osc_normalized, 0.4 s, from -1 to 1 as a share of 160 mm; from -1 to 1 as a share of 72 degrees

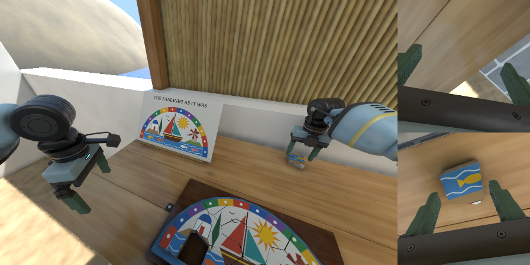R 667 -385 46, -1 0 -100, -38 -92 1, 68. L 427 298 111, 0 0 -100, -97 -22 0, 110. Base. Camera 228 6 430, 83 6 -55, 7 -100 0

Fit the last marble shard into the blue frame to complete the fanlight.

[0.007, 0.008, -0.074, 0.000, 0.000, 0.009, -0.23, 0.000, 0.000, 0.000, 0.000, 0.000, 0.000, -1.00, 0.000, 0.000, 0.000]
